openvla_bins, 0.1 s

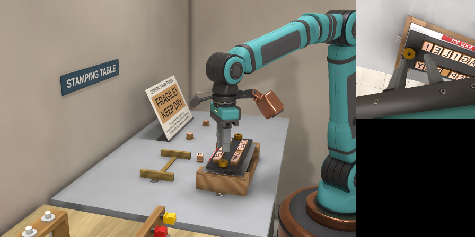R 130 78 1096, 1 96 28, -22 -28 94, 34. Camera 527, -1 -96 -29

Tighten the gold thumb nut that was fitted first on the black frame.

128 131 128 128 127 128 78
